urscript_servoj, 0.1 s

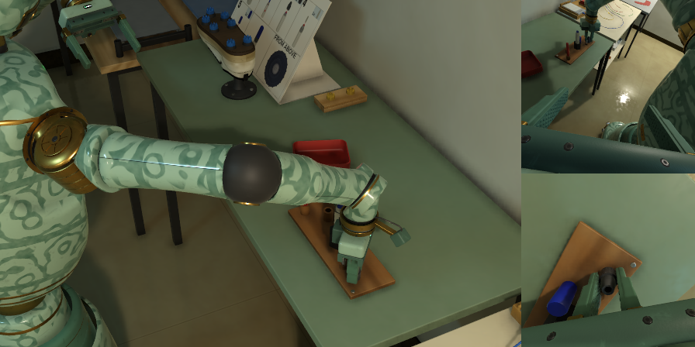R joints -49 114 24 82 128 -64 -98, 465 -540 27, 0 1 -100, -89 -45 -1, 24. L joints 78 48 -42 134 -92 79 -29, 353 51 325, -6 -83 -55, -100 4 5, 110. Torso joints 252. Camera -307 -1134 1027, 53 58 -62, 73 -69 -3
servoj([-0.8509, 1.9833, 0.4121, 1.4285, 2.2372, -1.1119, -1.7110]) # right
rq_move(200) # right
servoj([1.3670, 0.8321, -0.7339, 2.3405, -1.6022, 1.3732, -0.5091]) # left
rq_move(0) # left
set_torso([0.252])

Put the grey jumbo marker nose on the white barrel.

servoj([-0.7841, 1.9653, 0.4074, 1.4530, 2.2368, -1.1788, -1.7352]) # right
rq_move(255) # right
servoj([1.3667, 0.8328, -0.7332, 2.3414, -1.6018, 1.3730, -0.5088]) # left
